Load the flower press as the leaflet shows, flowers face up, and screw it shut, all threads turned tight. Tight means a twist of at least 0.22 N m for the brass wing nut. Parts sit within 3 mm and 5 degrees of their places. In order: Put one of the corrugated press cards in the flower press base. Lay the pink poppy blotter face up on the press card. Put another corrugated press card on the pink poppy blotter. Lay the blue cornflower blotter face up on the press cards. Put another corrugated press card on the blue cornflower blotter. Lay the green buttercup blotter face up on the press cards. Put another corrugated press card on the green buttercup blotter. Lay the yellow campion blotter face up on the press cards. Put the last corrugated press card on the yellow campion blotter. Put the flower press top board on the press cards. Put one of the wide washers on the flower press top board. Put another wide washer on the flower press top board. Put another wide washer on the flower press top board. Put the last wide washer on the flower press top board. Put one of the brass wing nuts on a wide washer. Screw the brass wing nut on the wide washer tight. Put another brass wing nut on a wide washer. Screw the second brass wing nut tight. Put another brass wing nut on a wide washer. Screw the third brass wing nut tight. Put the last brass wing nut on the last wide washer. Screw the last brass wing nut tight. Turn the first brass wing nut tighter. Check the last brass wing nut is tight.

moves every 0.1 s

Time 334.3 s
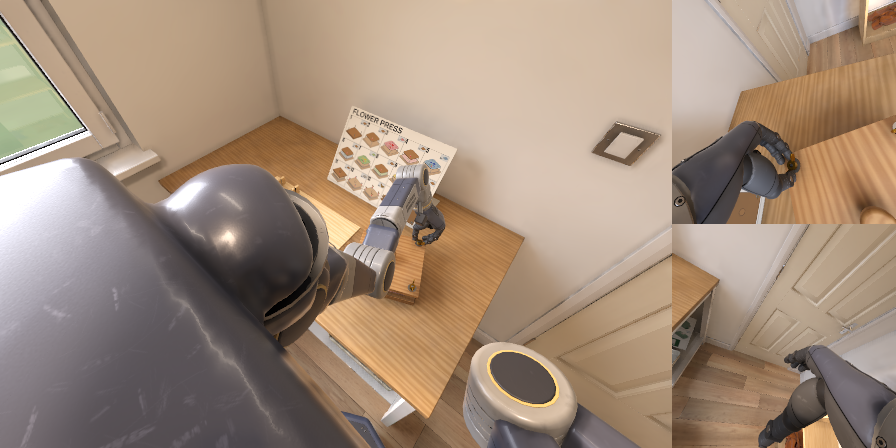C550 R611612229500600500585500552096t515488623i521606624m504606625r487607622l472604602e542587263 L562673383481598504404480519016t515469625i523438626m506438625r490460566l479461560e510614322 E558550

L500499496500552500500
L499497497500526500500
L498493499500485500500t500499499i501501499
L498491500500460500500e495527472
L498488500501451500500e497528467
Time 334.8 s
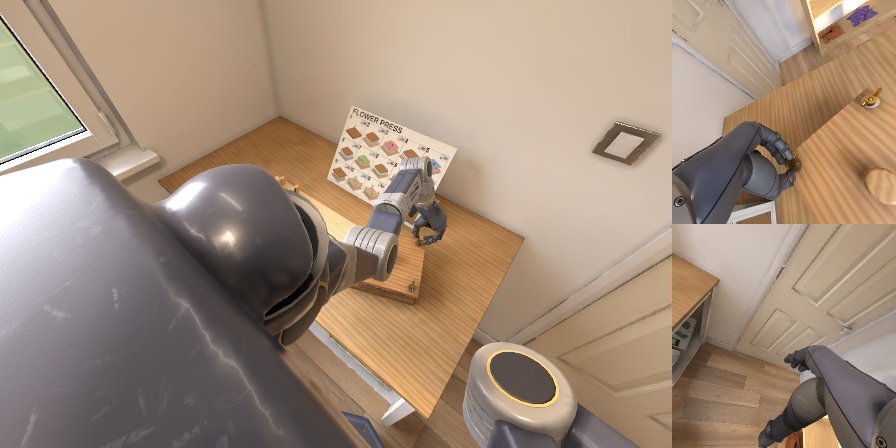C550 R611612229500600500585500552096t515488623i521606624m504606625r487607622l472604602e542587263 L561671382481598506407480532014t515468624i524439625m506438625r490460566l479461560e511611324 E558550

L498488500501448500500t500501500i500499500e497524467
L498493500500447500500i500498501
L498497500500447500500
L498499500500448500500
L497499499500449500500
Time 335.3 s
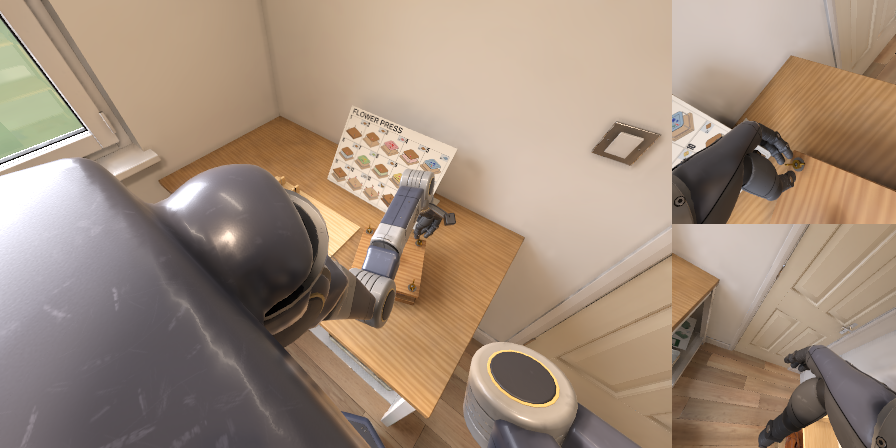C550 R611612229500600500585500552096t515488623i521606624m504606625r487607622l472604602e542587263 L560667383485598488423480439016t515468624i524437625m506438625r490460566l479461560e509622309 E558550

L497499498500451500500
L498499498501451500500
L498499498500450500500
L498499497500449500500
L498499497500448501500
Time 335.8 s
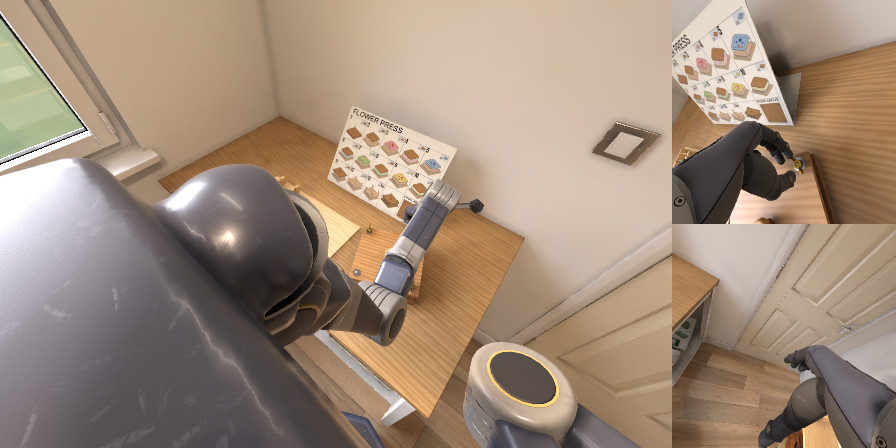C550 R611612229500600500585500552096t515488623i521606624m504606625r487607622l472604602e542587263 L560667382501598480505480402016t515468624i524437625m506438625r490460566l479461560e514621303 E558550

L499499497500447501500
L499499497500447500500
L499499496500447500500
L499500497500447500500
L500503497501455500500
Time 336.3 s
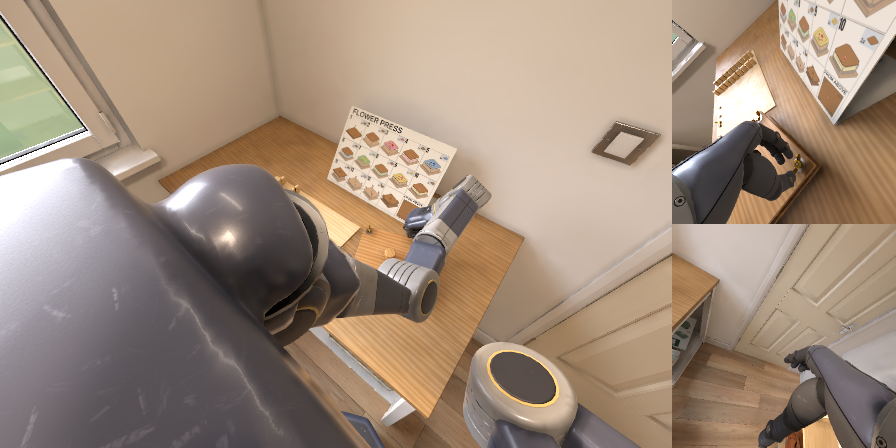C550 R611612229500600500585500552096t515488623i521606624m504606625r487607622l472604602e542587263 L560668381517598490585480452016t515468624i524437625m506438625r490460566l479461560e526609310 E558550

L499509498501476501500
L499511498500493500500
L499506499
hold
hold
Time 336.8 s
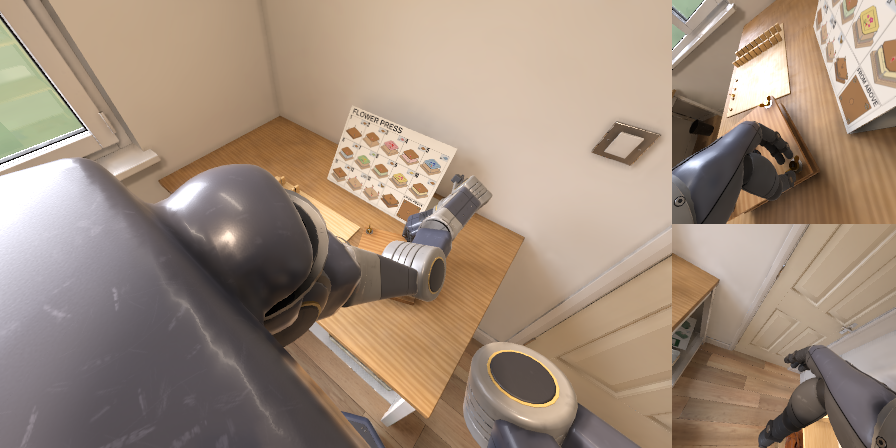C550 R611612229500600500585500552096t515488623i521606624m504606625r487607622l472604602e542587263 L560672381519598494594480472016t515468624i524437625m506438625r490460566l479461560e528605314 E558550

hold
L499501500500523500500
L499503501500546500500
L498502500500553500500e480530474
L499500501500553500500
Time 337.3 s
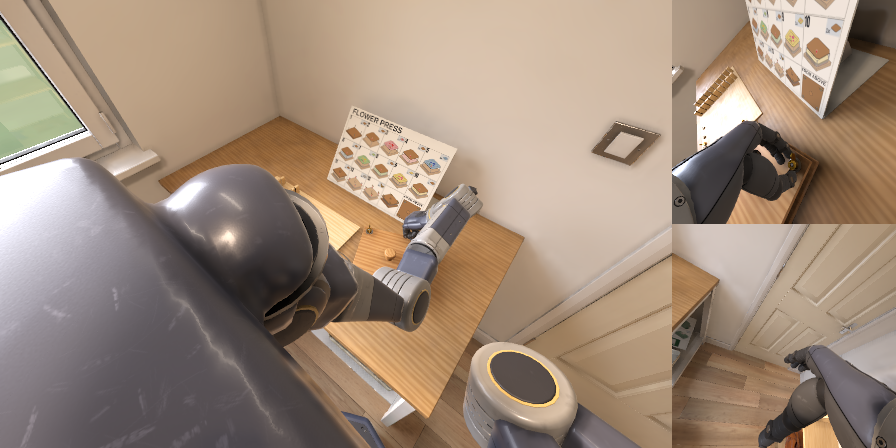C550 R611612229500600500585500552096t515488623i521606624m504606625r487607622l472604602e542587263 L560673381512598484558480421017t516469624i524437626m506438625r490460566l479461560e522614306 E558550

L500500501500553500500
L500500501500553500500
L501500501500552500500i499502499
L501500500500551500500t498499500
L501500500500549499500
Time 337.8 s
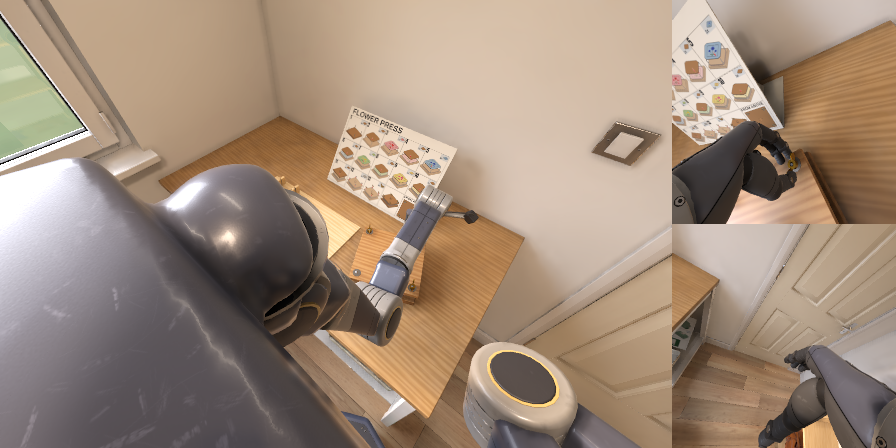C550 R611612229500600500585500552096t515488623i521606624m504606625r487607622l472604602e542587263 L560673382493598481466480408017t515469624i523436625m506438625r490460566l479461560e511623303 E558550

L501500499500548499500i500503500
L501500499500549500500t499499500
L502500498500550500500
L502500498499552500500
L501500497499553500500i500503499
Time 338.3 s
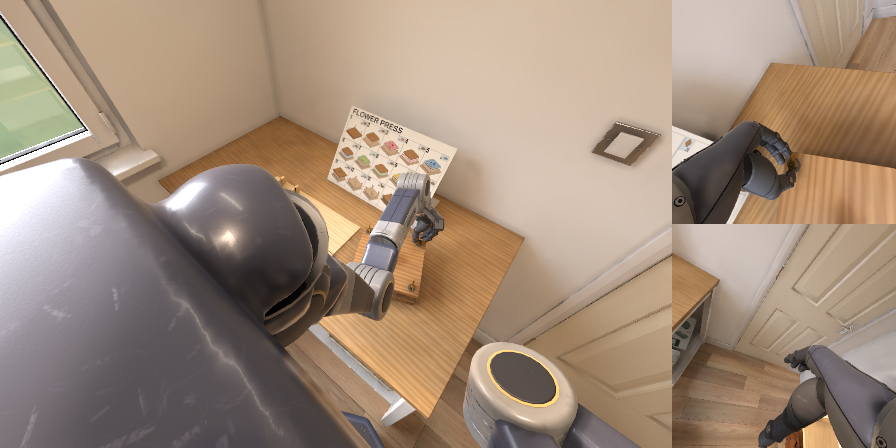C550 R611612229500600500585500552096t515488623i521606624m504606625r487607622l472604602e542587263 L561673383481598495405480475016t515469624i524438626m506438625r490460566l479461560e509620313 E558550

L501499497500554500500
L500499496500554500500
L499499496500552500500
L499498496500547499500
L499495498500514499500
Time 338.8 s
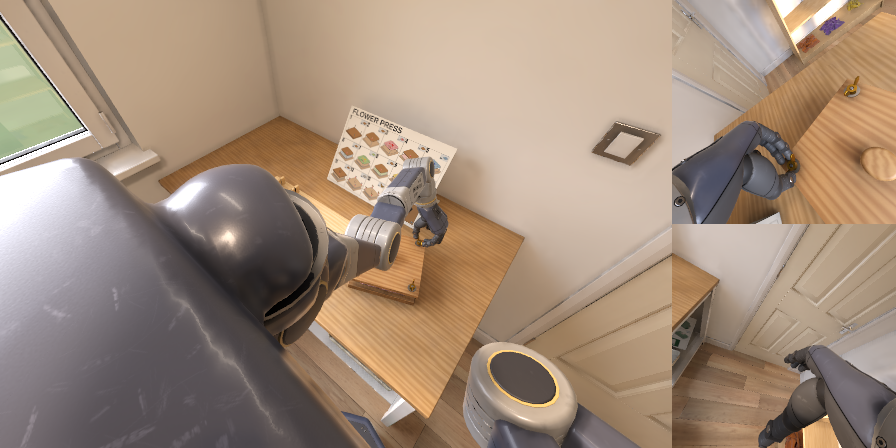C550 R611612229500600500585500552096t515488623i521606624m504606625r487607622l472604602e542587263 L562673382485598512422481559016t515469624i524438625m506438625r490460566l479461560e512606330 E558550

L498492500500476500500i500501500
L498490500500456500500e497526471
L498487500500449500500t501500500
L498489500500447500500i500499500
L498494500500447500500
